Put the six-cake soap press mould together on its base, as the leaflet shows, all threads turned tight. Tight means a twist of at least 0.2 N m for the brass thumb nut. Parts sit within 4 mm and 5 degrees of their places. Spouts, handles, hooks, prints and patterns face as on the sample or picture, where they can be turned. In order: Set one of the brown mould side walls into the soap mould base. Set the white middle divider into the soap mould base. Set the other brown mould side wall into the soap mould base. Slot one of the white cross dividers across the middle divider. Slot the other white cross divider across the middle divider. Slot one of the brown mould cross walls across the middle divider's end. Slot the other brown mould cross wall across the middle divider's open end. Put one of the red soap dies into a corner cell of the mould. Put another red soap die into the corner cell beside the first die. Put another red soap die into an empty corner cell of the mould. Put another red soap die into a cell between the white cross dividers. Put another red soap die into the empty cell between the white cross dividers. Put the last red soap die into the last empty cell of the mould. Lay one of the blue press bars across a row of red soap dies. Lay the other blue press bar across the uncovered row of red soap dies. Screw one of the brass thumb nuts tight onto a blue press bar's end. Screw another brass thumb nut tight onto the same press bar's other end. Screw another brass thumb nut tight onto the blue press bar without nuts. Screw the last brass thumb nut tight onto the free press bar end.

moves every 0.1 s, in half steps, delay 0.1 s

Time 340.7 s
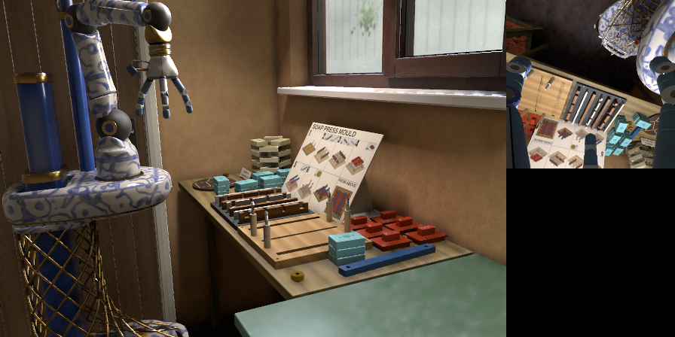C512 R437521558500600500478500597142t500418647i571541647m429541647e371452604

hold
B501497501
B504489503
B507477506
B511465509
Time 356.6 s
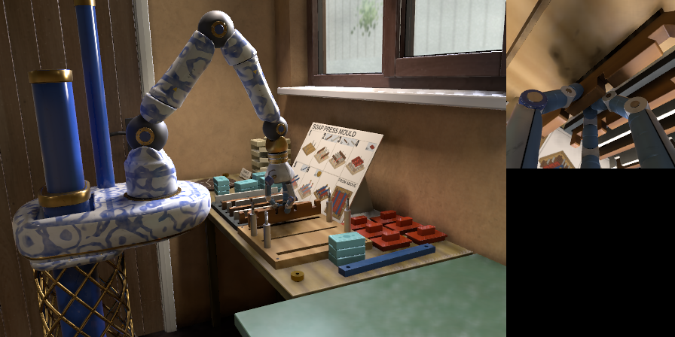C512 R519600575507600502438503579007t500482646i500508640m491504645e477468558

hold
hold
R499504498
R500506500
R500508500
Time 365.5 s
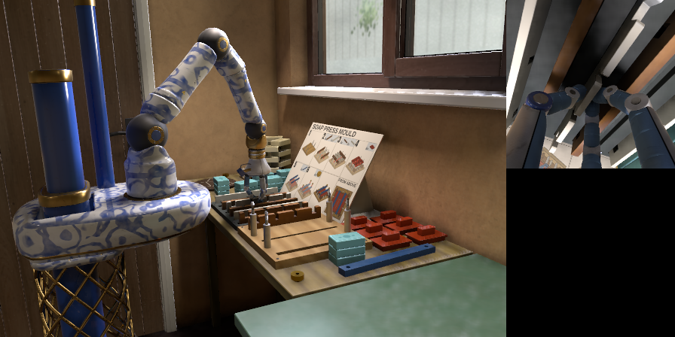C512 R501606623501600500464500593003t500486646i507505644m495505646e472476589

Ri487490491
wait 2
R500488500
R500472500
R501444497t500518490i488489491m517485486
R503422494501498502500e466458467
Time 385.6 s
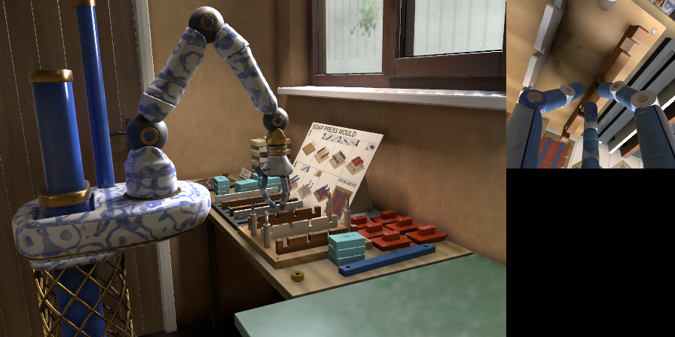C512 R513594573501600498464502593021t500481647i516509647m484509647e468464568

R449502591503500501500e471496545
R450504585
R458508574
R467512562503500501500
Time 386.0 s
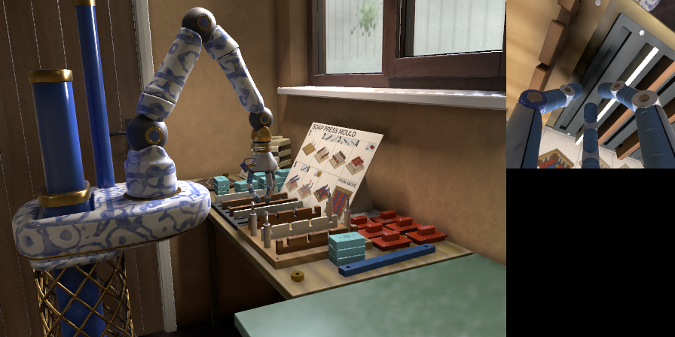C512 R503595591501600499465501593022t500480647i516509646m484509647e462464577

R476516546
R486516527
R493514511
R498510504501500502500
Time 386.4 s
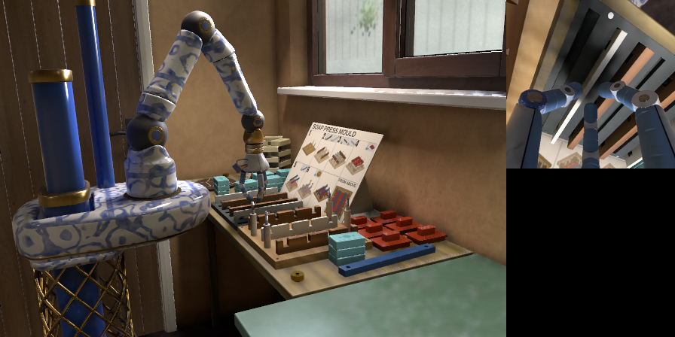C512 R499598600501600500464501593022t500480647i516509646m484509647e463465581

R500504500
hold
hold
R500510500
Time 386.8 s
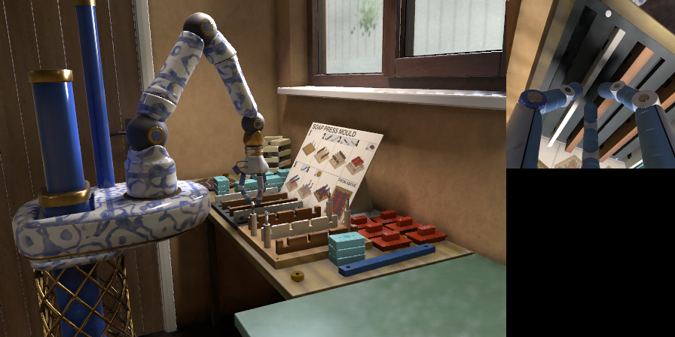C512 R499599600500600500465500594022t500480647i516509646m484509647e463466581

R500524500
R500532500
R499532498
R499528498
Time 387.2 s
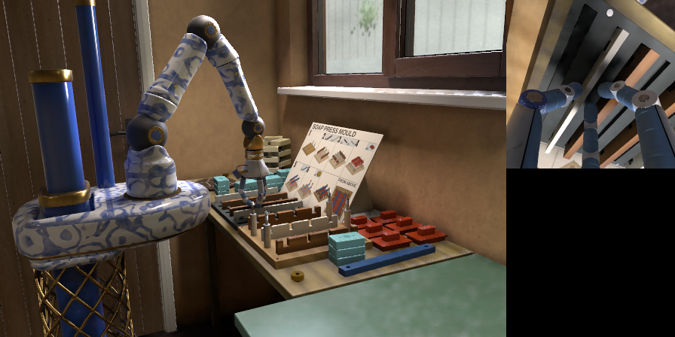C512 R499604600500600500464500593022t500480647i516509646m484509647e467469583

R500522500
R500512500
hold
hold
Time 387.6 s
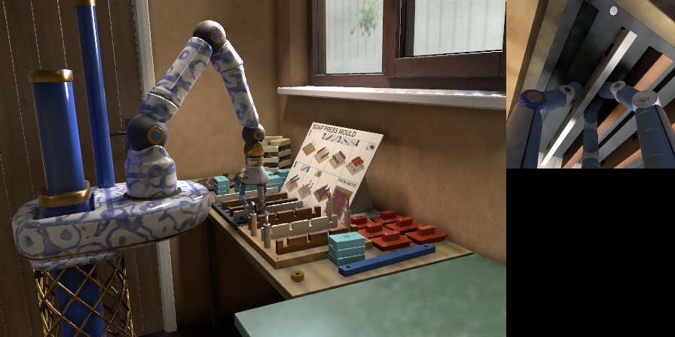C512 R499608600500600500464500593022t500480647i516509646m484509647e469471584

Rt500503500i498499500m503498500
Rt500505500i496498500m505497500
Rt500505500
Rt500505500i496498500m505497500
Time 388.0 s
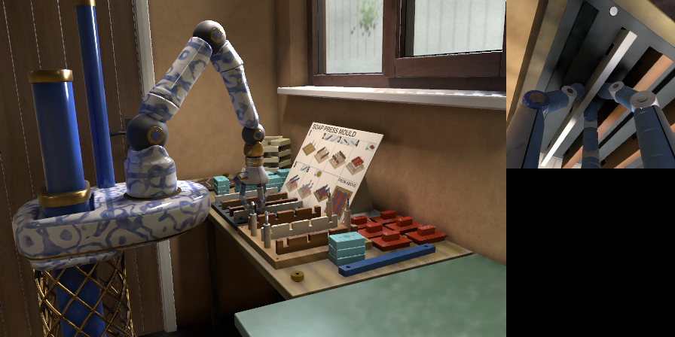C512 R499608600500600500464500593015t500484647i514508646m487507647e469471584

Rt500501499i496498500m505497499
Rt500500499i496497500m506496499
Ri501500500m506496499
Rt500501500m506496499
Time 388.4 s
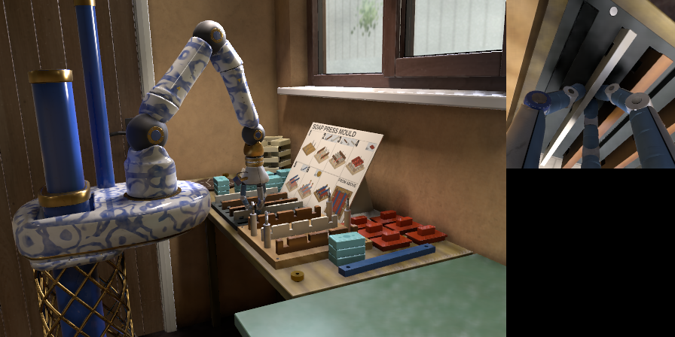C512 R499608600500600500464500593010t500484647i511506647m491506648e469471584

Rt500502499i498499499m502498498
Rt500509496i488493494m510493493
Rt500516492i480488488m518488486
Rt500520489i478487484m523485482
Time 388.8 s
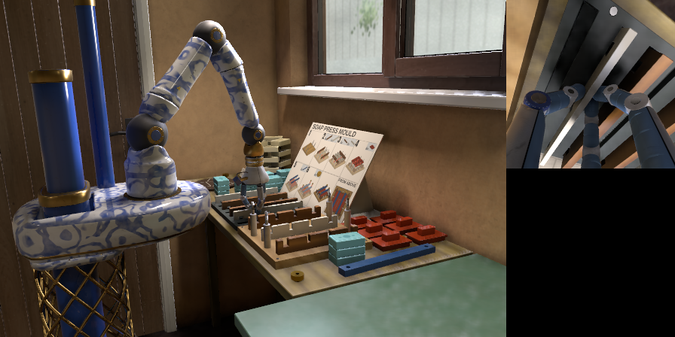C512 R499608600500600500464500593004t500485646i507505645m494505646e469471584

Ri481488486
Rm521486483
Ri480488485
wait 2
R500488500
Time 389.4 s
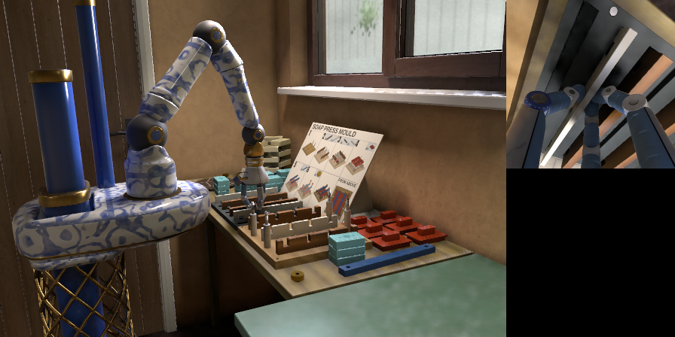C512 R499608600500600500464500593003t500486646i506504645m495504646e469471584

R500476500
R500468500500508500500
R500464500500516500500
R500456500500524500500
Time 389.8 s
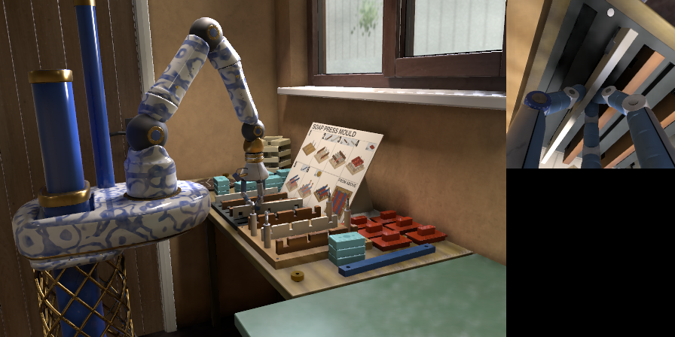C512 R498603600500600500468500595003t500486646i506505645m495504646e465467582

R500446500500532500500
R503442498500538500500
R505444497500538500500
R511452491500538500500
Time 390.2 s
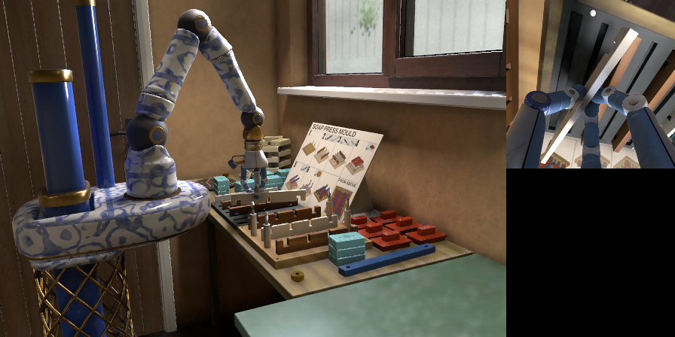C512 R499592599500600500491500600003t500486646i506505645m495504646e457462578

R516460484500540500500i481488485m520486484
R522472475498540501500
R530482468498540501500e497500499
R539492463500540500500
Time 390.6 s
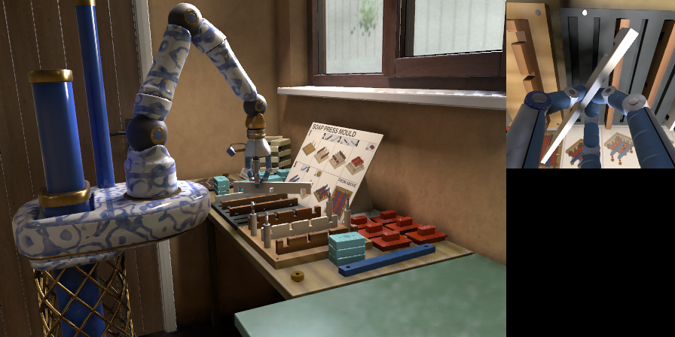C512 R502584595500600500520500598003t500486646i506504644m495504646e454460576

R543498458500538500500
R545502455499538498500
R545502455499540498500
R542502454500540500500
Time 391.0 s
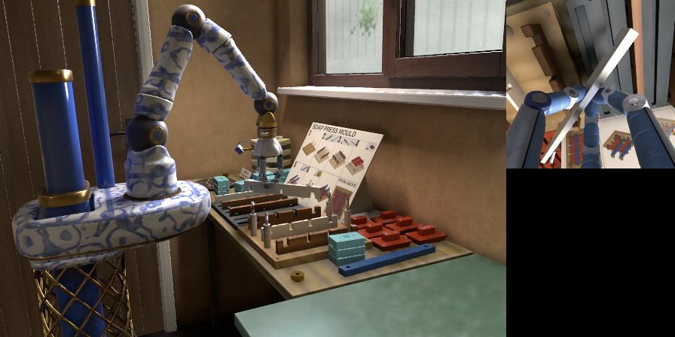C512 R511584587500600500547500588003t500486646i506504644m495504646e458462576

R545502455500538500500
R545502455499538498500
R543502456499540498500
R543502456499540498500
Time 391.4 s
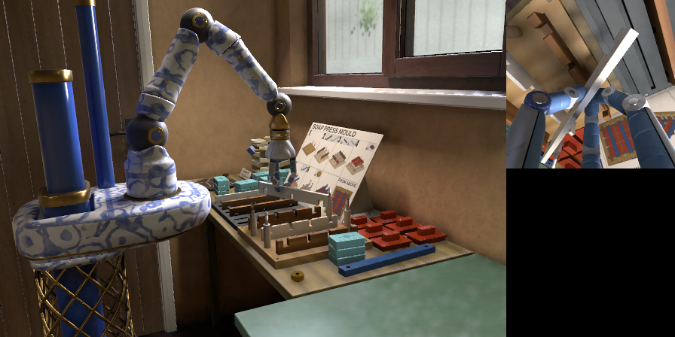C512 R521584577500600500570500571003t500486646i506504644m495504646e464464576

R545502455500540500500
R542504457500536500500
R538506461499534498500
R530510468499528498500
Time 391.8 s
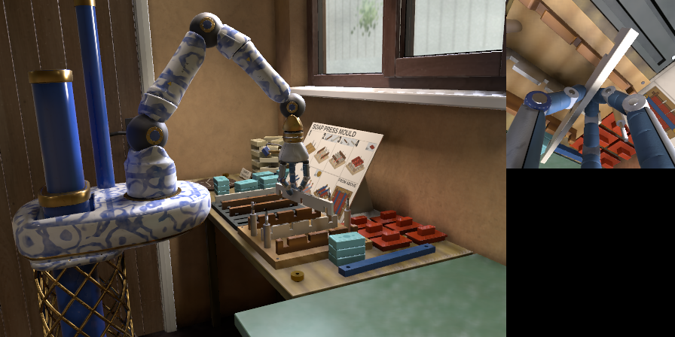C512 R530585568500600500587500549003t500486646i506504644m495504646e471468575

R524516474500522500500
R516518484500514500500
R508518493
R501510497499502498500t500519489m519485484
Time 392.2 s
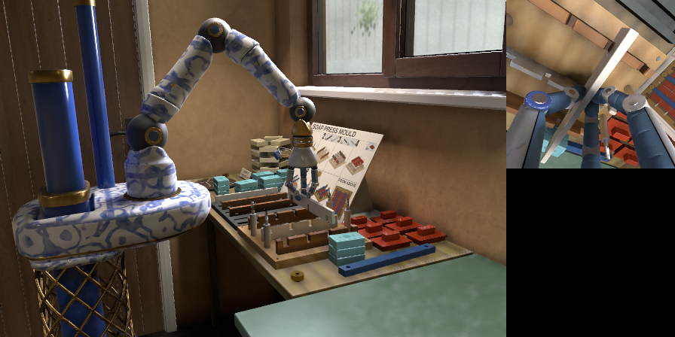C512 R534588563500600500593500536003t500486646i506504644m495504646e475471575

R499504498
hold
Rt500518490m521486483
hold
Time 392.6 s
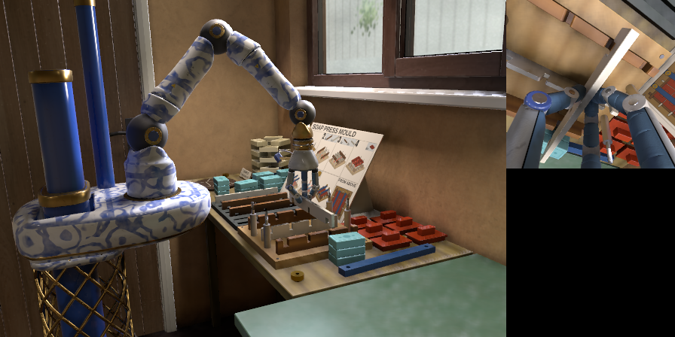C512 R534589563500600500593500536003t500486646i506505644m495504646e476472575

R501506502498500504500
R500514504496500505500
R500520504494500506500e513520522
R500522504493498504500e514520524
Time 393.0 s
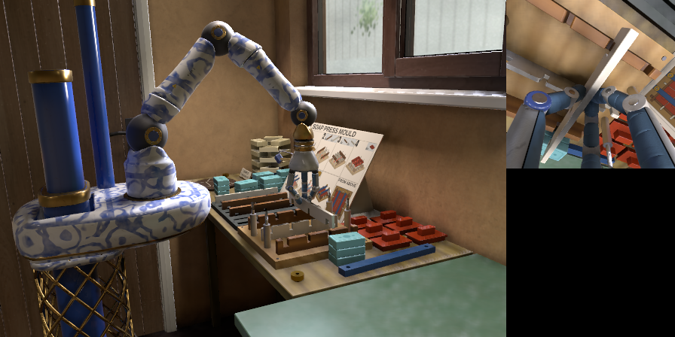C512 R534591564498600498593503536003t500486646i506505644m495504646e478474578

R501524502e514518515
R500524500
R499524498
R500522500
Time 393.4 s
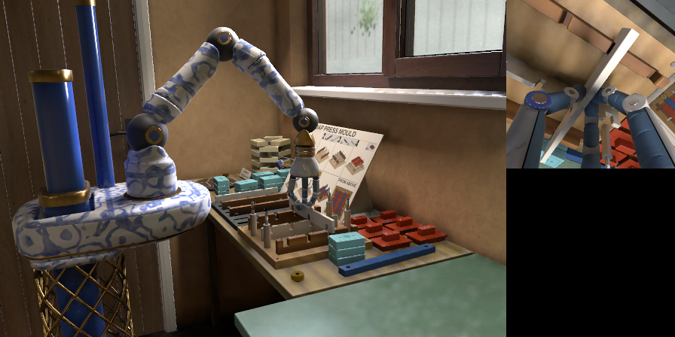C512 R534596564496600495593505537003t500486646i506505644m495504646e480477580

R500522500
R500522500
R500520500
R500516500
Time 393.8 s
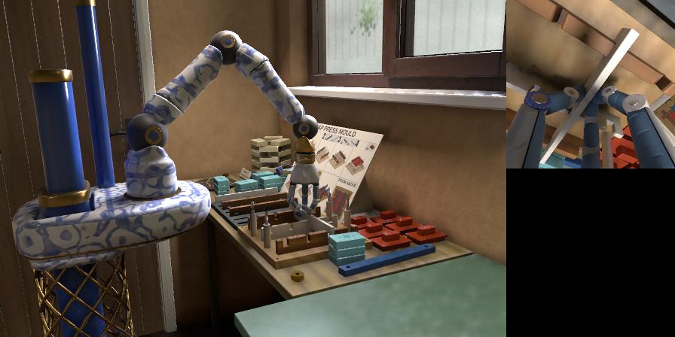C512 R534601564496600495593505537003t500486646i506505644m495504646e483480580

R500514500
R500512500
hold
hold
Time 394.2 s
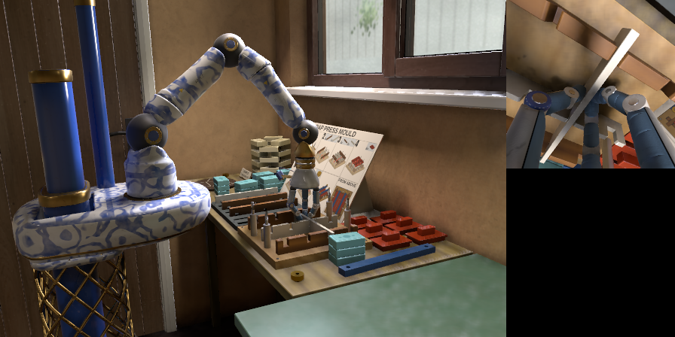C512 R534604564497600495593505537003t500486646i506505644m495504646e484481580

Rt500514493i485491490m516489488
R500498500t500505498i495497497m506496497
Rt500499500i501500500m499500500
R500498500t500499500i501501500m499500500
Rt500499499i501501499m499501499
R500496500t500499499i502501499m498501499
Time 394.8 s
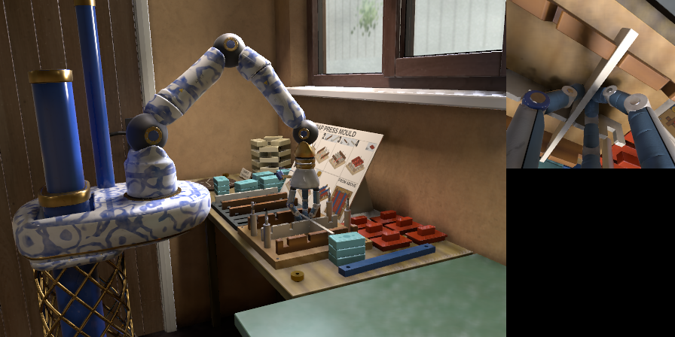C512 R534604564497600495593505537008t500483647i507506645m493506646e484481580

R500494500
R500494500t500499500i501500500m499500500
R500496500
Ri502501501m498501500
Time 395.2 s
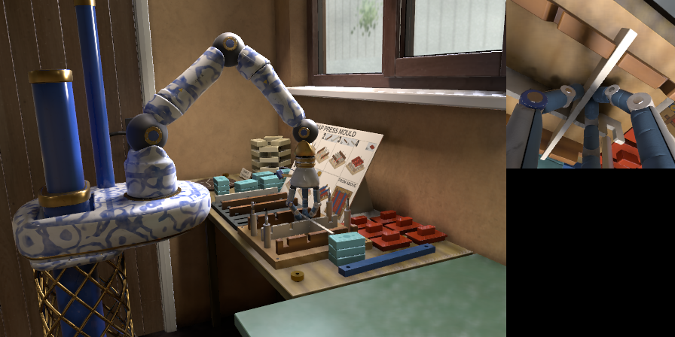C512 R534603564497600495593505537010t500482646i509506644m492506646e483480580

Rt500501501i504501502m495502501
Ri504502502m495502501
R500498500i504501502m496501501
R500488500500502500500
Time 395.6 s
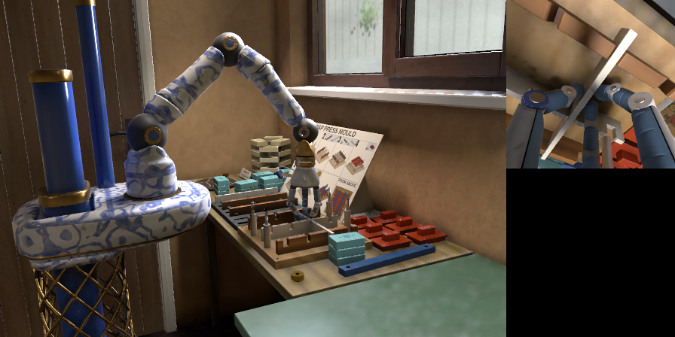C512 R534603564497600495593505537015t500483647i513508646m487508647e483480580

R498476501
R498470504500508500500
R492468510500516500500t500498500i502501500m497501500
R481472527499526498500i503502500
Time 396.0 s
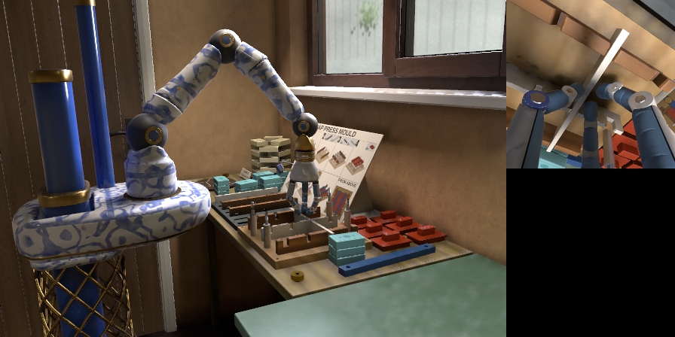C512 R534597565496600496595505531017t500483647i514508647m486508647e480477580

R471476545501534497500m498501500
R461484560501538497500m499501500
R455492569499538498500
R452498575499538498500e451494547
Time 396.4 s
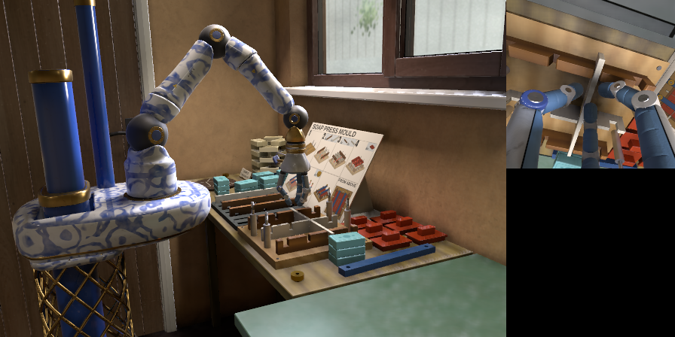C512 R526594577497600496600503505022t500481647i517510647m484509647e471473587

R450500576501540497500e451496547
R450500576502540499500e451498543
R450500576502540499500e452498537
R451502578502540499500
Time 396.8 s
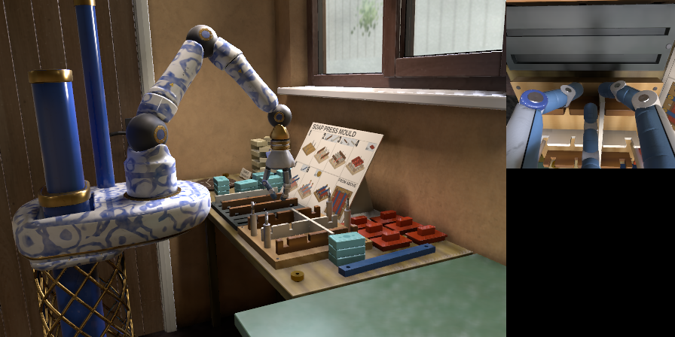C512 R516594593498600497597501477022t500481647i517510647m484509647e460473596

R450500576501540497500
R450500576499538498500
R450500576502538499500
R450502576502540499500
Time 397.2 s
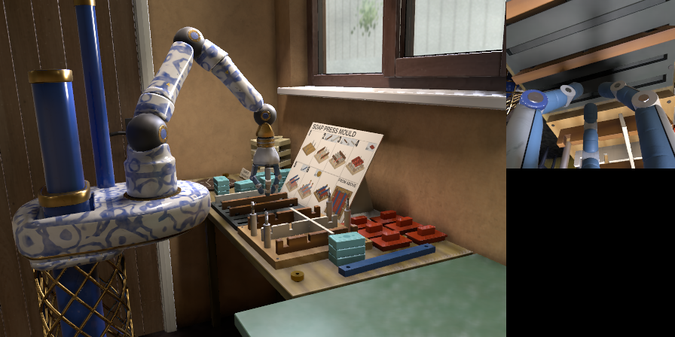C512 R505594609499600498587500450022t500481647i517510647m484509647e449473603

R450502576502540499500
R450500576502540499500
R450500576502540499500
R450500576502538499500e443520529
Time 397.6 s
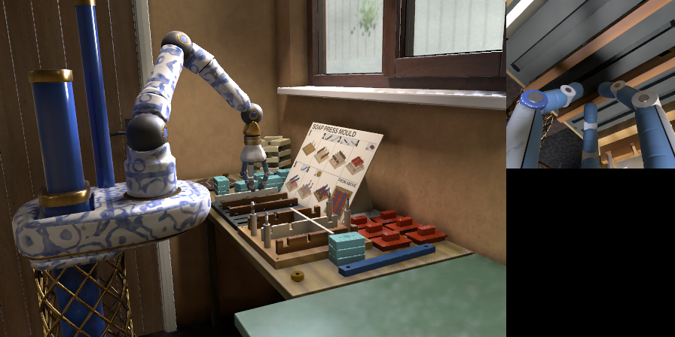C512 R495594625499600499569500427022t500481647i517510647m484509647e439476609

R450502576502538499500
R452502572502538499500
R457506565502536499500
R463512555502528499500
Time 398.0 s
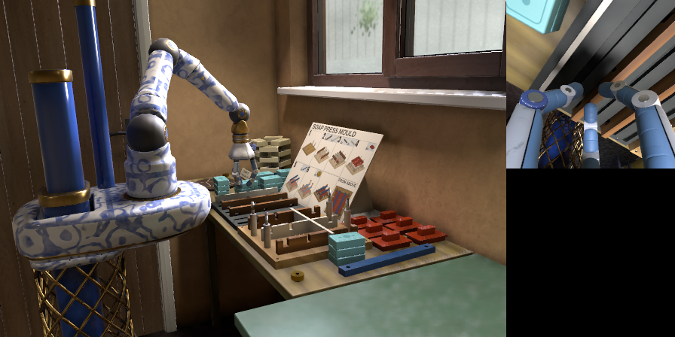C512 R485595640500600499547499411022t500481647i517510647m484509647e428481615

R472516542502522499500
R483518526502514499500
R494518513501508502500
R498510504501502502500
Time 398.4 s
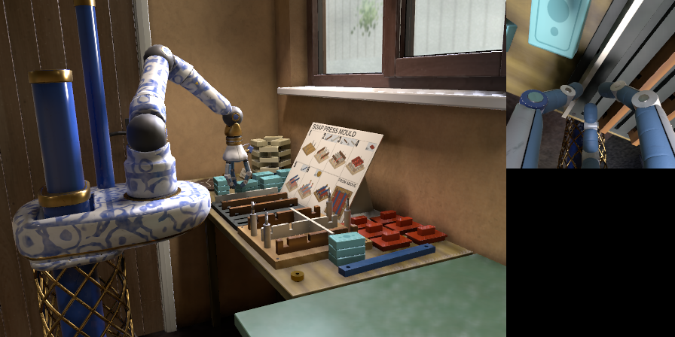C512 R481598647500600500536500407022t500481647i517510647m484509647e425485618

hold
hold
hold
R500512500
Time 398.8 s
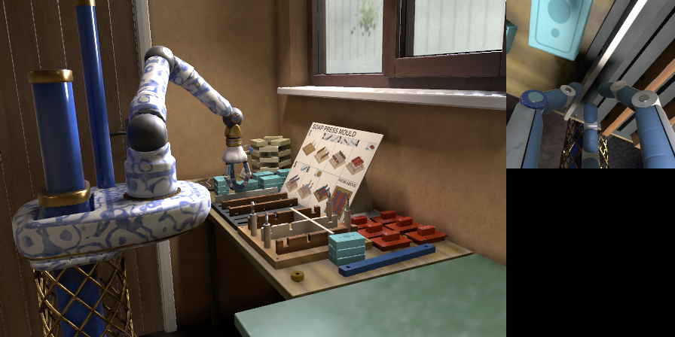C512 R481599647500600500536500407022t500481647i517510647m484509647e425485618

R498524501
R498532501
R498534501
R500528500
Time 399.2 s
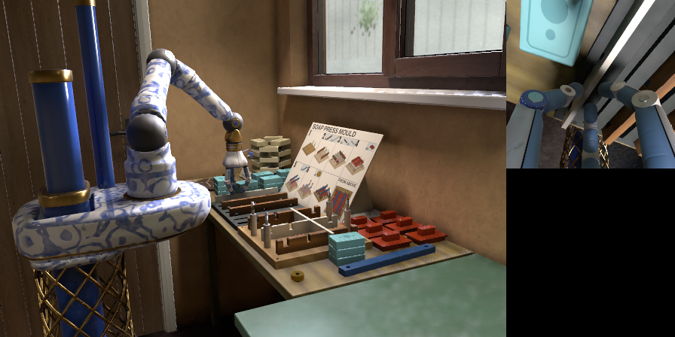C512 R480605647500600500536500407022t500481647i517510647m484509647e426488621

R502522499
R500512500
hold
hold
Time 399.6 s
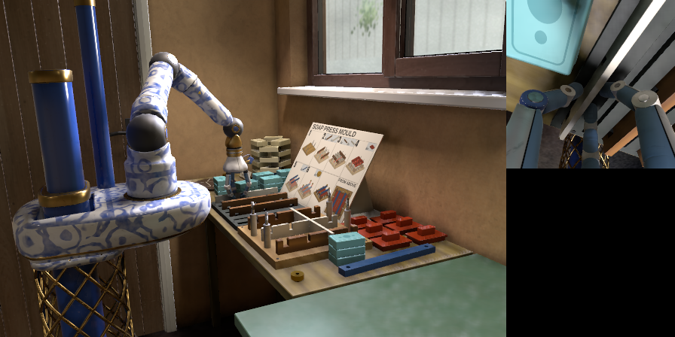C512 R481608647500600500536500407022t500481647i517510647m484509647e427490622

Rt500504500i497498500m502499500
Rt500506500i495497500m504497500
Rt500506500
Rt500506500i495497500m505497500
Rt500501499i495497499m501500499
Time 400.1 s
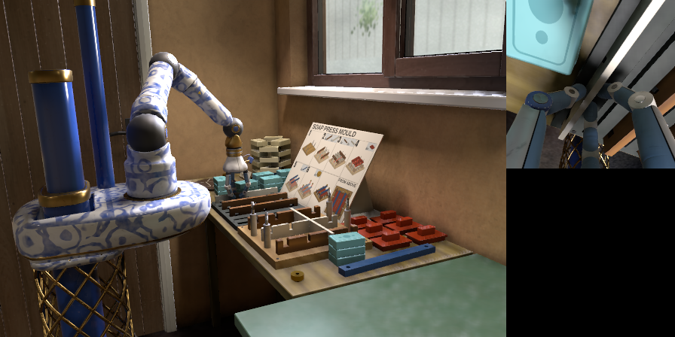C512 R481608647500600500536500407014t500486647i513508647m486508647e427490622

Ri494496499m500500499
Ri494496499
Rt500506498i495496497m505496498
Rt500514494i486491490m514491492
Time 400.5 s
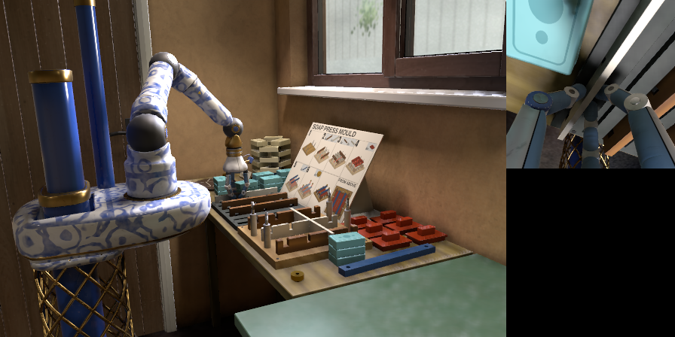C512 R481608647500600500536500407012t500485647i510507648m487508646e427490622

Rt500520490i479487483m522487486
Rt500521488i479485483m521487485
Ri481486485
hold
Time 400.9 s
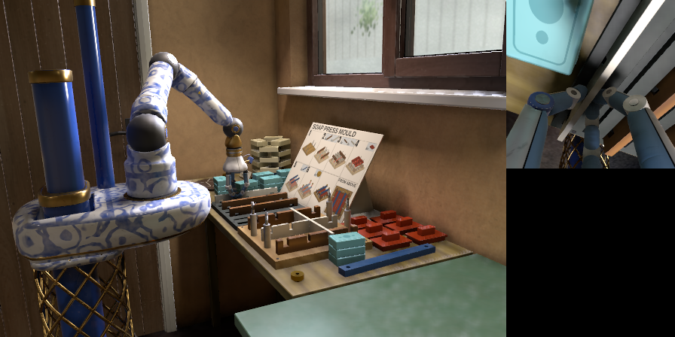C512 R481608647500600500536500407004t500488646i505506645m493506644e427490622

hold
R500488500
R501472497e489488493
R502456492500490500500
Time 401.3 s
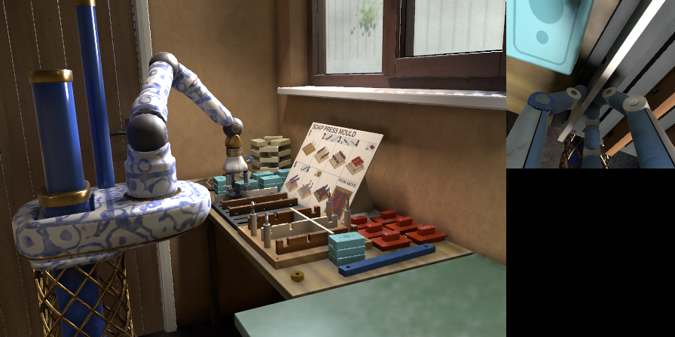C512 R481606647500600500536500407004t500488646i505506645m494507644e426488621

R507446484500478500500
R517448462500470500500
R527456440500464500500
R536470419500462500500
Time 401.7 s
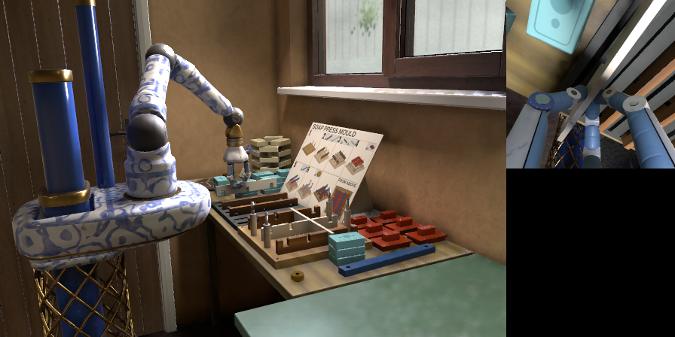C512 R483596642500600501551501414004t500488646i505507645m494507644e428479614

R541480408498462501500
R543486400497462499500
R545490399499462498500e544470460
R544490397500460500500e546474459
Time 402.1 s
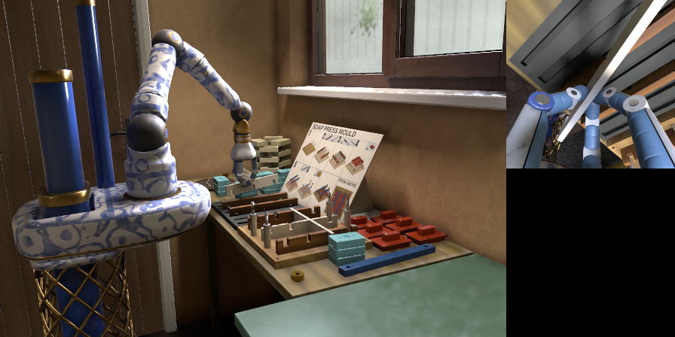C512 R491592622500600501573500431004t500488646i505507645m494507644e438471604

R544490397498460501500e549478457
R544492397498462501500
R545492399497462499500
R545490399499460498500
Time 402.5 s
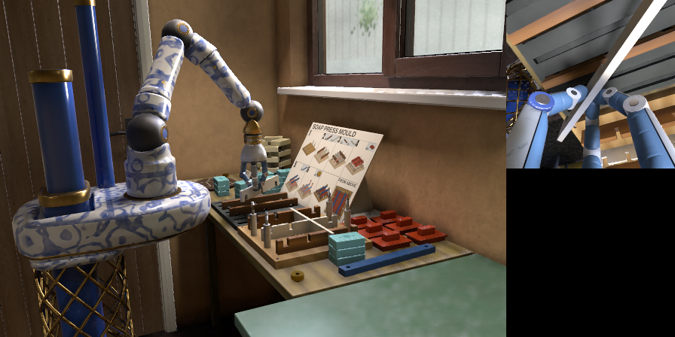C512 R500590601500600501589501454004t500488646i505507645m494507644e448466594

R544490397500460500500
R544490397498462501500
R545492399497462499500
R545492399499460498500
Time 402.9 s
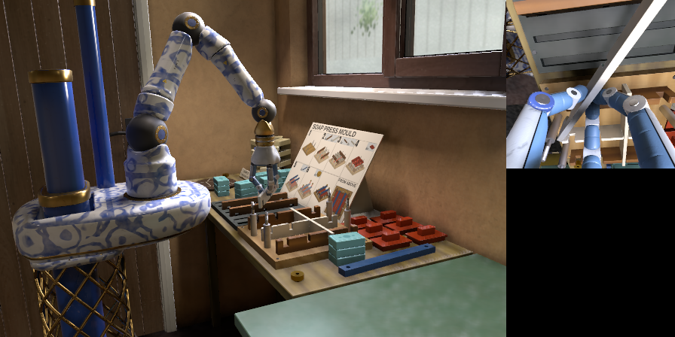C512 R509588579500600501598500481004t500488646i505507645m494506644e458464583

R544490397500460500500e542502457
R544490397498462501500
R543492400498462501500
R541494404499464498500
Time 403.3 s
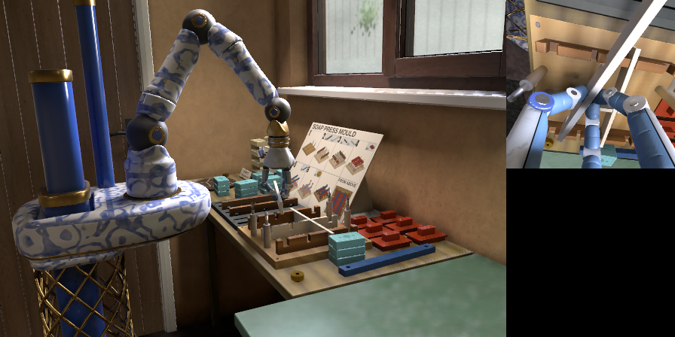C512 R518587558499600500600500509004t500488646i505507645m494506644e467465573

R539498412499466498500
R532506428499472498500
R523512445500478500500
R513514467500486500500
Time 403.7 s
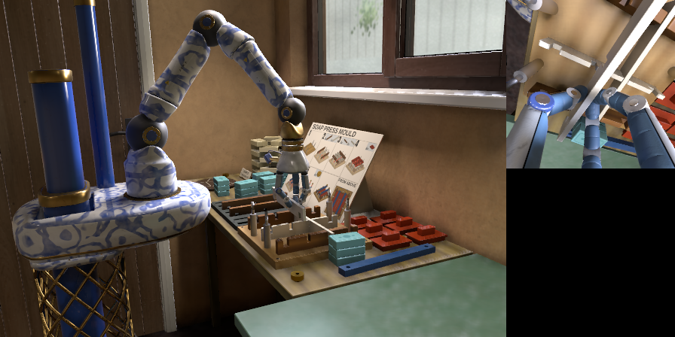C512 R526587541500600500595500532004t500488646i505507645m494506644e475468565

R507514484
R502508496
R500504500
hold
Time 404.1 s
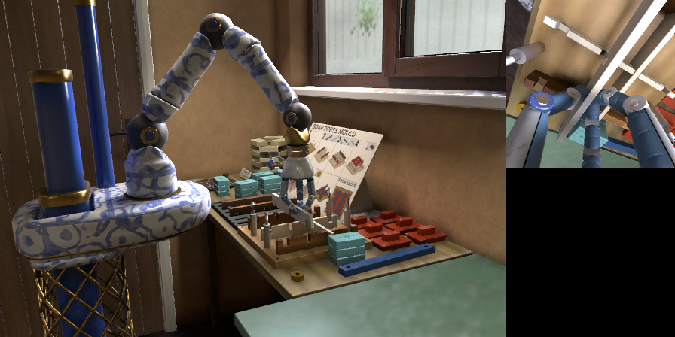C512 R527589537500600500593500536004t500488646i505507645m494506644e477469564

R500500500
hold
R500506500499498503500
R501512502499498505500
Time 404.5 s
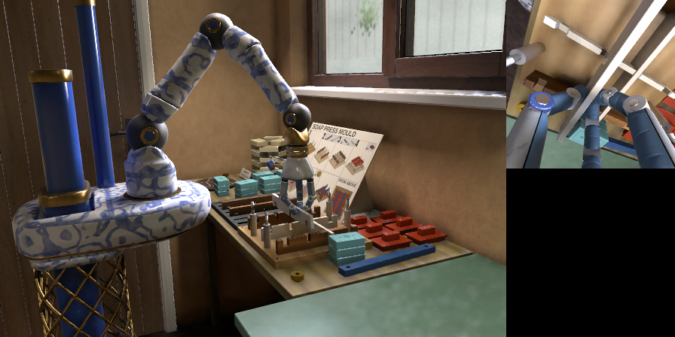C512 R527590537499600500593501536004t500488646i505507645m494506644e477469564

R500518504498498508500
R500522504498498508500
R499524503499498505500
R500524500499500503500
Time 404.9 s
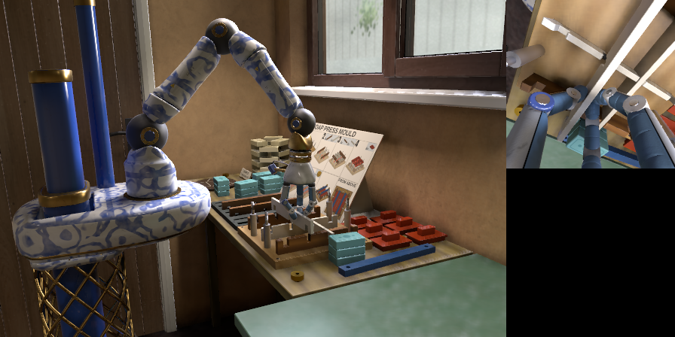C512 R527594538494600499593506537004t500488646i505507645m494506644e481473565

R500524500
R500524500e515516505
R500524500
R500522500
